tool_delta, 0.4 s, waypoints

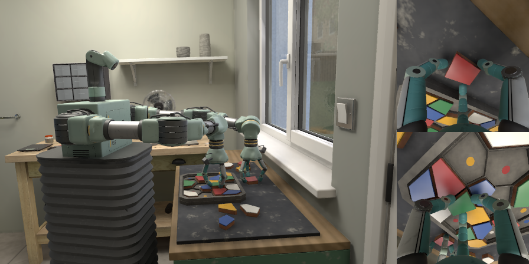R 63 398 1126, 0 100 0, -48 0 88, 35, tips 0 -25 146, 22 13 146, -23 13 146. L 225 422 1252, 0 100 0, 93 0 -38, 64, tips 0 40 147, 35 -20 146, -35 -20 147. Base. Camera 456, -1 16 99, 100 4 0

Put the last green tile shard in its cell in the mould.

R500500498500500500507t500497500i502501500m498502500 L501500502500500500476t500491500i493503500m507504500 B500500500
